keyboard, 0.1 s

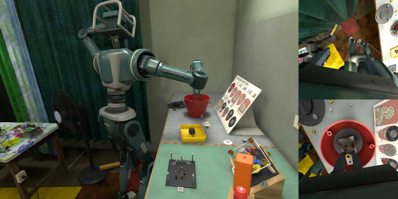R 314 373 1219, 0 100 0, 98 0 -21, 22. L -224 18 1496, 0 100 0, 69 0 -72, 110. Base. Camera 541, -2 30 95, 100 8 0

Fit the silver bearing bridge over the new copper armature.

R> f2 x4
